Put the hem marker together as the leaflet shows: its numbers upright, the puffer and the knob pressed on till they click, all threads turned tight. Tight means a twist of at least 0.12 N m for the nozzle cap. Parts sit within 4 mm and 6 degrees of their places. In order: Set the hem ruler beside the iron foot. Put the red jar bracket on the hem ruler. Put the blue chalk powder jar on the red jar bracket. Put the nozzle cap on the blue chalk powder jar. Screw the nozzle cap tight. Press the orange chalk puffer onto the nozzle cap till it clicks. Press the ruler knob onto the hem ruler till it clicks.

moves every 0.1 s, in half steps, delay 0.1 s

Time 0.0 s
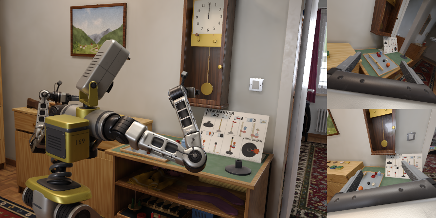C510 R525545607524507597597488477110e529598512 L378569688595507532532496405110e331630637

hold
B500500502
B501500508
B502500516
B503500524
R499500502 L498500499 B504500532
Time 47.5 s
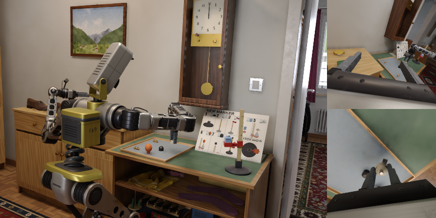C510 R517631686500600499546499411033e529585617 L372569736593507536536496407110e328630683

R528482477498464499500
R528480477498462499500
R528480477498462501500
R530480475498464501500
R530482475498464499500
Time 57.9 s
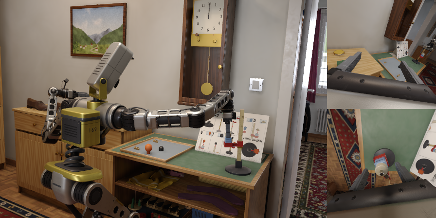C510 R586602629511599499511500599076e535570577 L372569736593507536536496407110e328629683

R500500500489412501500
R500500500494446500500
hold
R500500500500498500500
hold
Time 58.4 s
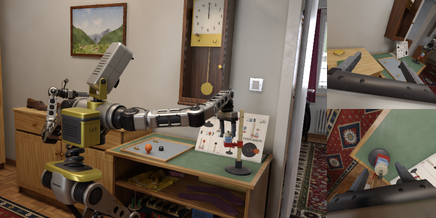C510 R586602629511599499452506587076e535569577 L372569736593507536536496407110e328629683

R500500500500500500460
R500500500500500500460
R500500500500500500460
R500500500500500500460
R500500500500500500490
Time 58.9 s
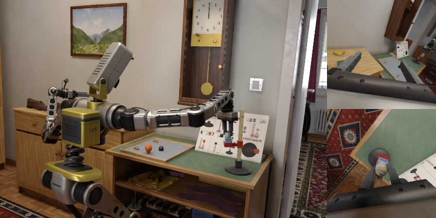C510 R586602629511599499452506587033e535569577 L372569736593507536536496407110e328629683

R500500500500500500490
R500500500500502500490
R500500500500514500490
R500500500502530501500
R500500500506562500500
R500500500511590499500
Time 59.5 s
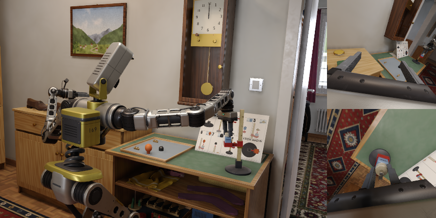C510 R586602629511599499462505592033e535569578 L372569736593507536536496407110e328629683

R500500500513602499500
R500500500513606499500
R500500500511606497500
R502500501511604497500
R502500501513604499500e500496500
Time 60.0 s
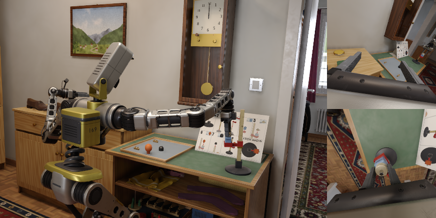C510 R586602629511599499552496585033e535570578 L372569736593507536536496407110e328629683

R500500500513606499500
R500500500511606497500
R502502501511606497500
R502502499511606497500
R502502499511606499500
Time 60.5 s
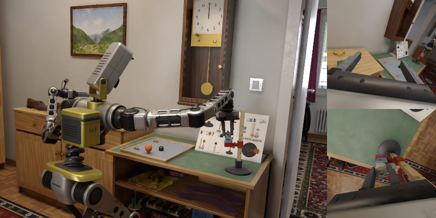C510 R586602629511599499599490502033e535570578 L372569736593507536536496407110e328629683

R502502501511604497500
R502502501509598496500
R501500498507562498500
hold
hold
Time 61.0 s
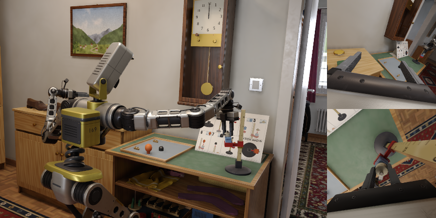C510 R586602629510599499566493425033e535571578 L372569736593507536536496407110e328629683

R502500501
R502500501498500499540
R502500501498500499540
R500502500501500498540
R500500500501500498510
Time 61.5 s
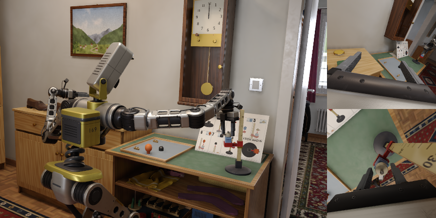C510 R586602629510599499565492424066e535571578 L372569736593507536536496407110e328629683

R500500500498494499500
R500500500496458501500e500492500
R500500500491420502500
R500500500489404501500
R499500502489400501500
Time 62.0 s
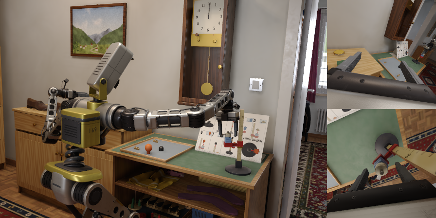C510 R586602629511599499585490448076e535570578 L372569736593507536536496407110e328630684

R500500500489400501500
R500500500489400501500
R500500500489400501500
R500500500489400501500
R500500500489400501500
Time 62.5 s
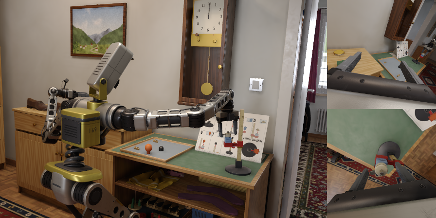C510 R586602629511599499591490540076e535570578 L372569736593507536536496407110e328630684

R500500500489402501500
R500500500489402501500
R500500500489400501500e499492498
R500500500489400501500
R501500498489400501500
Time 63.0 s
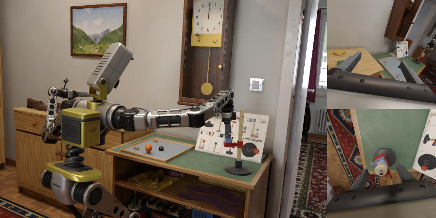C510 R586602629511599499521498598076e535569577 L372569736593507536536496407110e328630684

R500502500489400501500
R500500500489408501500
R500500500492442500500
R500500500
hold
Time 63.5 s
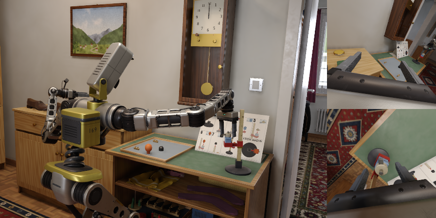C510 R586602629511599499443507582076e535569577 L372569736593507536536496407110e328630684

hold
R500500500500500500460
R500500500500500500460
R500500500500500500460
R500500500500500500461
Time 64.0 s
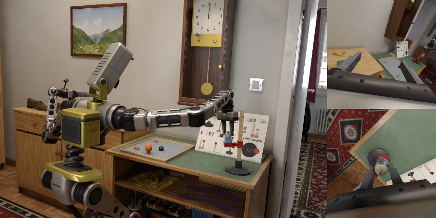C510 R586602629511599499442508581033e535569577 L372569736593507536536496407110e328630684

hold
hold
R500500500502508501500
R500502500502520501500
R500502500504544499500
R500502500508572500500
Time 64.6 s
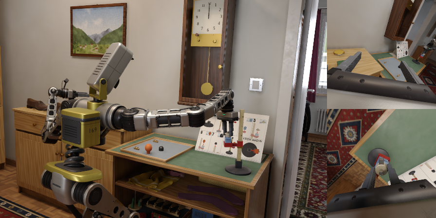C510 R586602629511599499448507585033e535569577 L372569736593507536536496407110e328630684

R500502500511590499500
R500502500511596499500
R500502500511596499500
R500502500511594499500
R502502501511594497500e501496498
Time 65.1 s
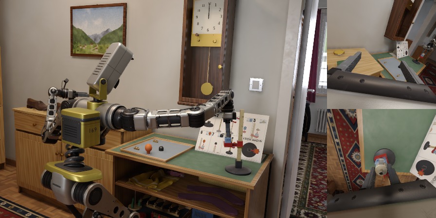C510 R586603629510599498526499597033e535570578 L372569736593507536536496407110e328630684

R501502502511596497500
R502502501511596497500
R502502501511596497500
R502502501511596497500
R502502499511596497500
